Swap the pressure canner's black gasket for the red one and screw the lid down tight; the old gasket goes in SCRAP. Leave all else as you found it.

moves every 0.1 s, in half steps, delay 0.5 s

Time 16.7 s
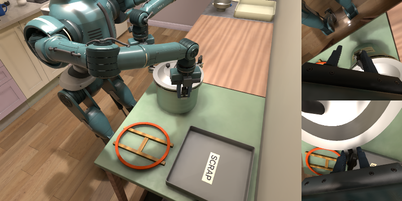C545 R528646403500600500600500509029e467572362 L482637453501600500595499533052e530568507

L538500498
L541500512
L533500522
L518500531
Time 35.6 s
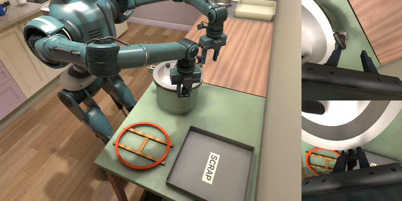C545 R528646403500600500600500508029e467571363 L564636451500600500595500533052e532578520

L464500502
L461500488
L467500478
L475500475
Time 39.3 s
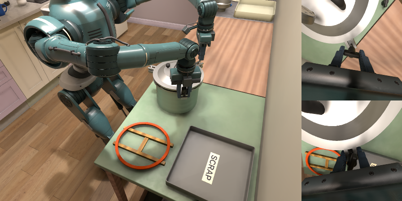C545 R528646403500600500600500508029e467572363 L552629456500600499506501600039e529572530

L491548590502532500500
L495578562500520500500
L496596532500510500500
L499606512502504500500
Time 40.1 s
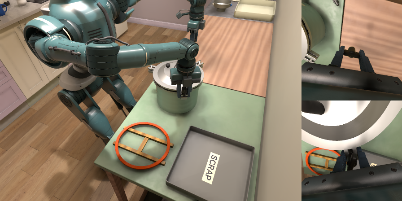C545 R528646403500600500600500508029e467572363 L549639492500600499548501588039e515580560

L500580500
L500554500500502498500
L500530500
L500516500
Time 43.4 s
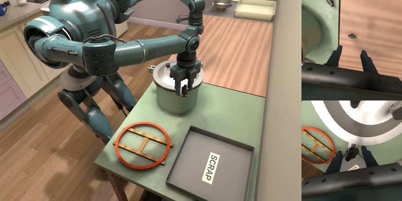C545 R528639402500600500573500569052e466570361 L549635490501600499560500580051e516578559

L506500428500608500500
L506500428498608500500e525496435
L506500428498608500500e521494435
L505500436498598500500e517498441
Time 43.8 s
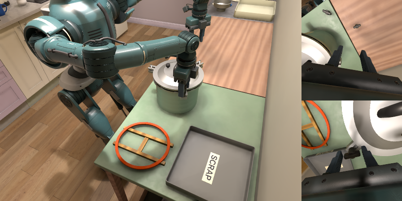C545 R527639402500600500543500590052e465571361 L551627475500600500599500511048e523574547

L505500450500576500500e512504453
L504500468500548498500e508502468
L501500486498522498500e503498488
hold
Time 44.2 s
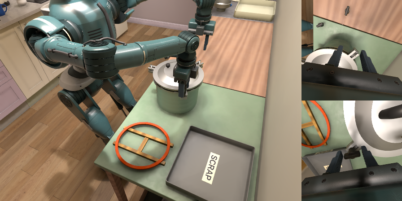C545 R527639402500600500543500590052e465571361 L552626461500600500584500445048e528574533

L500500502500500500500
hold
L500504500
R502498502 L500516500
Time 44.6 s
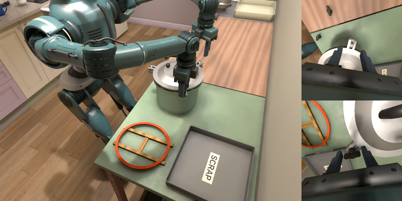C545 R527639402500600500543500590052e465571361 L552627454500600500556500417048e530574526

R502498502498498500500 L498532500
L498546500
L500554500
L500554500
L500548500
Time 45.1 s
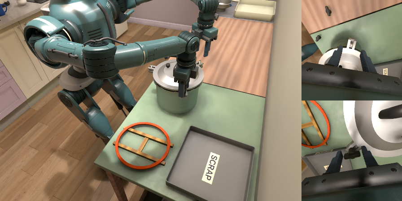C545 R527639402500600500543500590052e466571361 L552627454500600500556500417048e530575526

L500540502
L500528502
L500514500
hold
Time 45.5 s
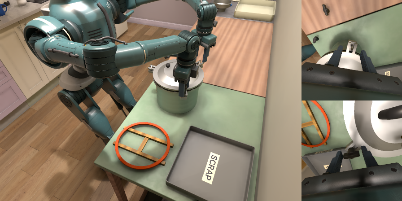C545 R528639402500600499542500591052e466571361 L552637454500600500556500417048e531580526

hold
R500500500500500500477 L500500500500500500460
L500500500500500500460
L500500500500500500460
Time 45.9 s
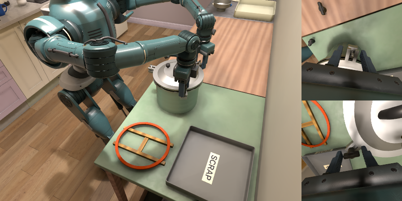C545 R528639402500600499542500591052e466571361 L552645454500600500556500417048e531583526

L500500500500500500465
hold
hold
hold
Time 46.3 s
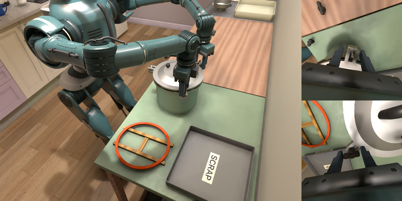C545 R528639402500600499542501591040e466571361 L552645454500600500556499417035e531583526

hold
R500500500502454502500
R500500500502408502500
R500500500500386502500
R500500502500386502500
R500500502500386502500
R500500502500386502500
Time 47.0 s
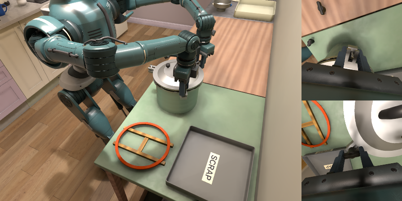C545 R528639402500600499540501592039e466572361 L552645454500600499556499417029e531583526

R500500502500386504500
R500500502498386504500e506502506
R500500502498386502500
R500500502498390502500
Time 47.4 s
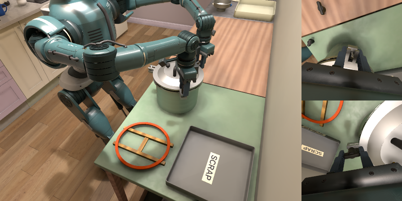C545 R528639402501600500461500592039e465574360 L552645454500600499556499417029e531583526

R500500502498404502500
R500500502498422502513
R500500502498454502500
hold
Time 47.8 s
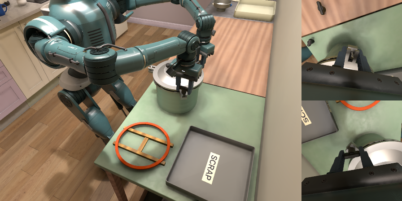C545 R528639402501600500405500532039e465575360 L552645454500600499556499417029e531583526

hold
R500500496
R505500480
R508500464
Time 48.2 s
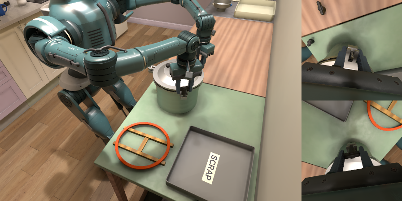C545 R528639402500600501405501468048e466577360 L552645454500600499556499417029e531583526

R498500466
R485500477
R486500497
R493500516
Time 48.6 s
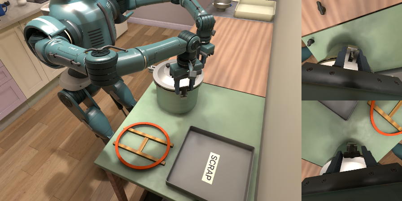C545 R528639402500600500406500466052e465577360 L552645454500600499556499417029e531583526

R488500541
R479498557
R471500549
R471500527
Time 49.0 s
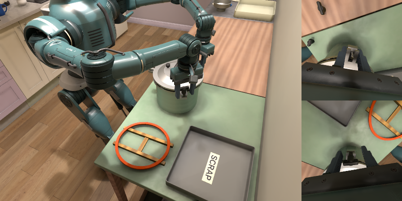C545 R527639396500600500406500466052e463577357 L552645454500600499556499417029e531583526

R464500502e485492483
R461500488e475490475
R467500478
R482500469
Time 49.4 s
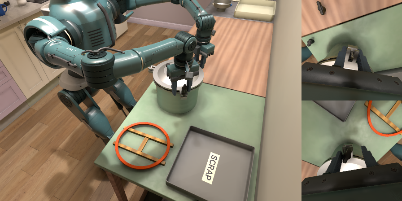C545 R523639405500600500406500466052e464576358 L552645454500600499556499417029e531583526

R502498454
R517500443
R526500453
R531500474
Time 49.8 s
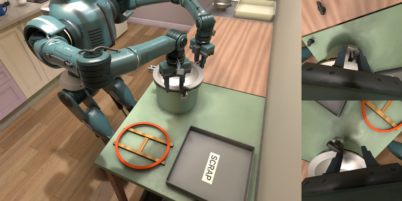C545 R516639405500600500406500466052e460575354 L552645454500600499556499417029e531583526

R538498498
R539498512
R533500522
R518500531
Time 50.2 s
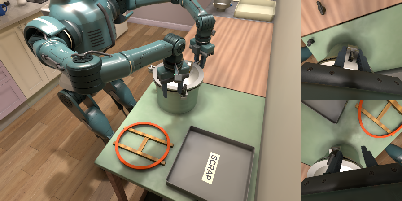C545 R517639395500600500406500466052e457576351 L552645454500600499556499417029e531583526

R498500546
R483500559
R473500549
R469500524
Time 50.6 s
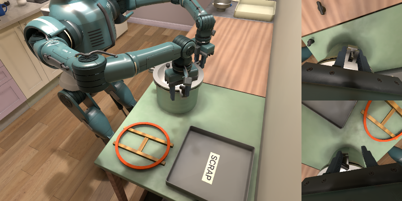C545 R525638395500600500406500466051e462576356 L552645454500600499556499417029e531583526

R464500502
R461500488
R467500478
R482500469
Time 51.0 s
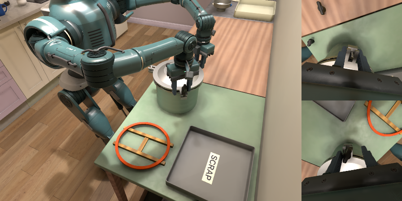C545 R524639405500600500406500466052e464576359 L552645454500600499556499417029e531583526

R500500452
R517500441
R528500453
R531500476
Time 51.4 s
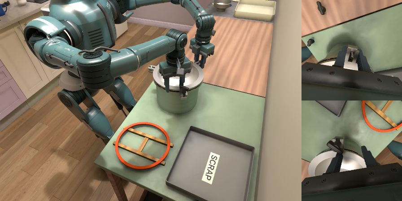C545 R516638405500600500406500466052e460575354 L552645454500600499556499417029e531583526

R536498498e519494519
R540498510
R533498522
R518500531
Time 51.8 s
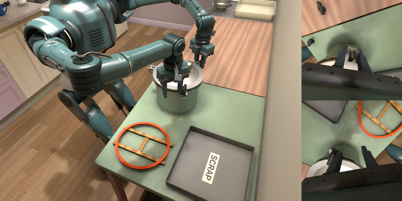C545 R517638395500600500406500466052e457576351 L552645454500600499556499417029e531583526

R500502548
R483502559
R471500549
R469500524
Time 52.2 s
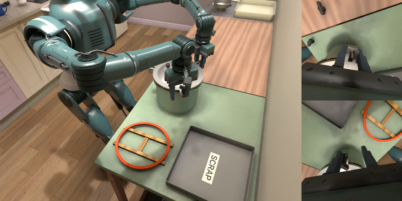C545 R525638395500600500406500466051e462576356 L552645454500600499556499417029e531583526

R464500502
R461500488
R467500476
R482500469
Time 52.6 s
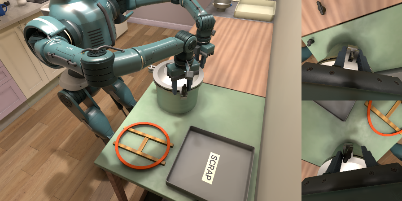C545 R524638405500600500406500466052e464575359 L552645454500600499556499417029e531583526

R502498454
R517498443
R529500451
R531500474
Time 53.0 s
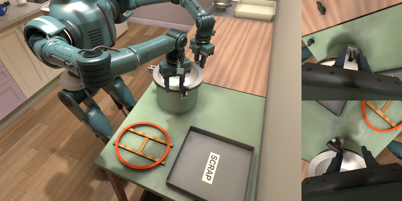C545 R515638404500600500406500466052e460575354 L552645454500600499556499417029e531583526

R536500498
R539500512
R533500522
R523500527
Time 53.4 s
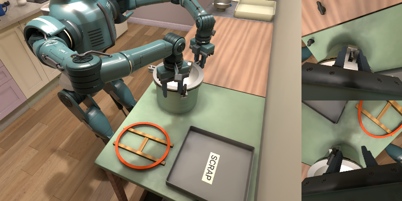C545 R517638395500600500406500466052e457576351 L552645454500600499556499417029e531583526

R521500521
R521498515
R509498520
R495500528
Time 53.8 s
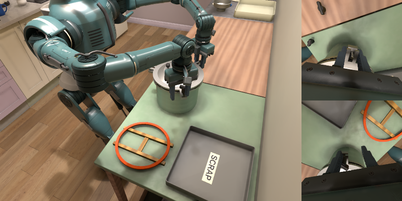C545 R524638395500600500406500466051e462576355 L552645454500600499556499417029e531583526

R493500520
R498500508
hold
hold
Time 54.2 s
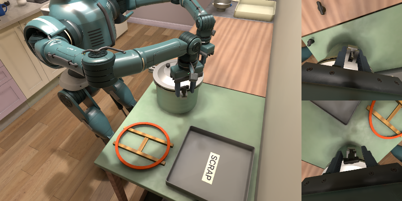C545 R529638399500600500406500466052e465576360 L552645454500600499556499417029e531583526

R500500500500500500477
hold
hold
hold
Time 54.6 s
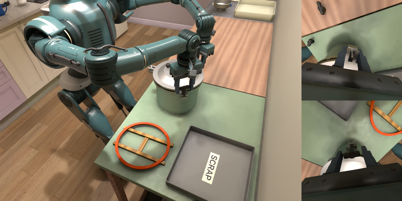C545 R528638402500600500406500466052e466576360 L552645454500600499556499417029e531583526

hold
hold
R500500500500454500500
R500498500500408500500
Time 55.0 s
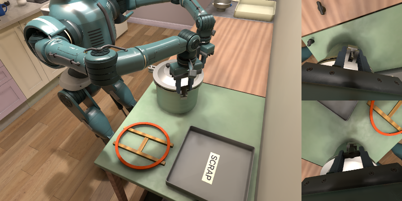C545 R528638402500600500406500466039e466576360 L552645454500600499556499417029e531583526

R500498500500388502500e502498502
R500496500500388502500
R500496500500392502500
R500496500500404502500
R500496500500440502500
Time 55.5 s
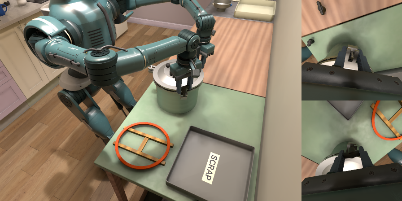C545 R528638402500600500422500438039e466577360 L552645454500600499556499417029e531583526

R500500500498478502500
hold
R500500500500500500500
L500500500500500500517
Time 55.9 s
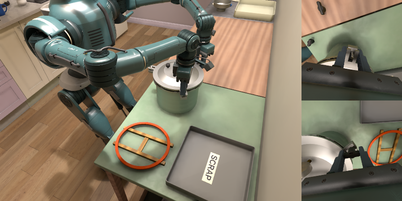C545 R528638402500600500488500401039e465577360 L552645454500600499556499417029e531583526

hold
hold
hold
L500498500
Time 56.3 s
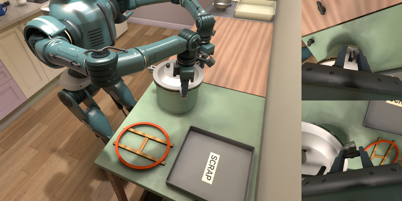C545 R528638402500600500498500400039e466577360 L552645454500600499556499417029e531583526

R500490500 L500486500
R498476500 L500472500
R486460501 L500460500e498474502
R470454506500498500500 L500454500e498472500
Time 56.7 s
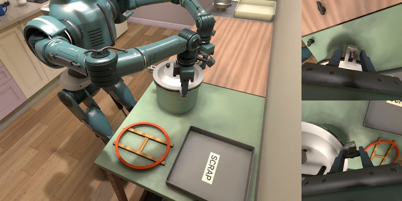C545 R528637402500600500498500400039e466577360 L552645454500600499556499417046e531583526

R437468515500496500500 L500452500
R409488523500496500500 L500450498
R395500525500494500500e458488460 L500440500
R392502526500494502500 L496430496500498500497
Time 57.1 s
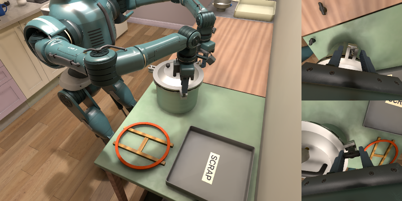C545 R527633402500600500498500400039e465575359 L552640454500600499556499417046e531580526

R392502526500494502500 L473434481500486500500
R392508526500494502500 L450448463500472500495
R399526523 L428470450500462500500
R411548521502496502500 L419490444500456500496e500478458
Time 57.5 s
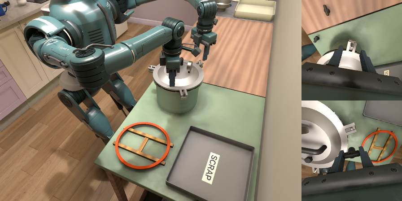C545 R510628407501600500501500400039e457572352 L552628454500600500556499417046e530575526

R441576515e496532494 L417500442500454500500
R468596508500498502500 L423500444500458500500
R488606503 L442500459500468502500
R498608500 L463500474500478502500
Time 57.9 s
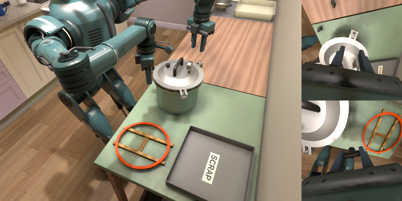C545 R487631412501600499505499400039e451572347 L542617447501600499570499429038e530569522

R500610500 L483500487
R500608500
R500596500 L500500500
R500580500
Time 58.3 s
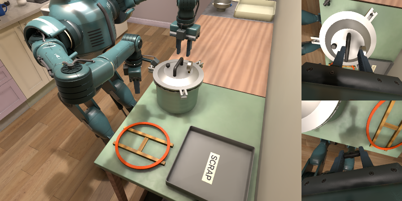C545 R479650414499600500507500400039e451581346 L526617436501600500588499452034e530566512

R500554498
R502530498
R502516500
R500512502
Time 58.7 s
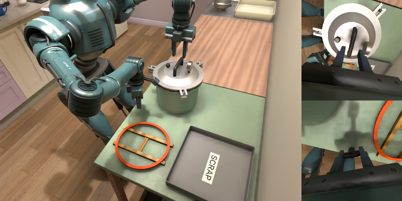C545 R478672414499600500507500400039e453595348 L524617435500600500590500456034e530565510

R500508500
hold
R498508500
R498508500500500500500
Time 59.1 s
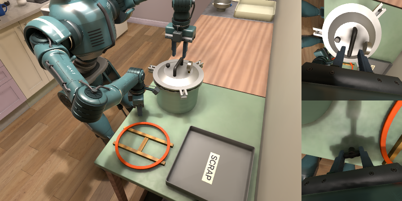C545 R479681414500600500507500400039e453599349 L524617435500600500590500456034e530566510

hold
R500500500
hold
hold
hold
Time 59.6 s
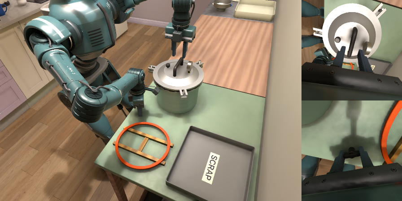C545 R479681414500600500507500400039e453599348 L524617435500600500590500456034e530566510

R500500500500500500512 L500514500500498500500
L502530502
L502548502
L502556500
L500550500
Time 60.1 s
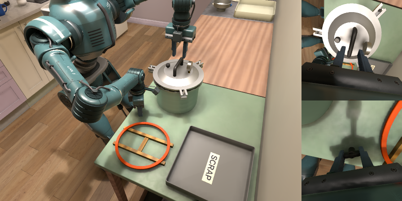C545 R479681414500600500507500400039e453599348 L524617435500600500590500456034e530566510

L500536500
L500520500
hold
hold
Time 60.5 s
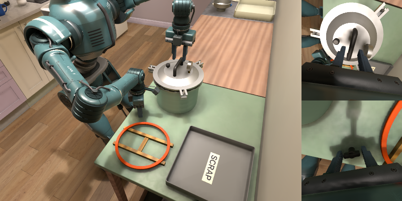C545 R479681414500600500507500400051e453599348 L524625435500600500590500457034e531570510

L500498500500500500466
hold
hold
L500500500
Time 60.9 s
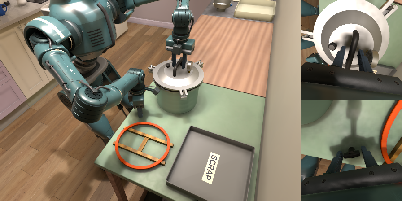C545 R479681414500600500507500400051e453599348 L524631435500600500590500457034e531573510

hold
hold
hold
hold
